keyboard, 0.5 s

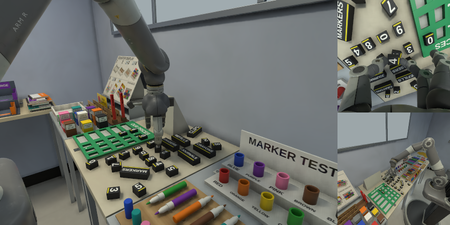R -54 330 710, -1 100 7, -14 -7 99, 30, tips 0 -27 176, 30 101 173, 0 25 178, -30 102 173. Base. Camera 1253, -1 32 95, 100 3 0

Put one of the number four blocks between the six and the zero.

> a43 w61 q52 x15 index 0 -3 2 ring 0 -3 1
